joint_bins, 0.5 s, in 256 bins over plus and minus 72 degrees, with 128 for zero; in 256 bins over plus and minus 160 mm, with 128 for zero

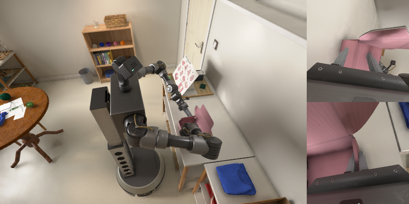R joints 81 21 -123 114 -58 -59 0, 515 -176 49, 61 -1 -79, -2 -100 0, 9. L joints 68 40 -109 107 -2 -14 -38, 527 67 97, 39 -74 -54, -1 -59 80, 56. Torso joints 775. Base. Camera 107 -677 1127, 10 69 -72, 98 -20 -5

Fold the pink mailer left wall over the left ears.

128 128 128 128 128 128 128 1 143 91 124 131 64 69 170 130 128 128 128 128
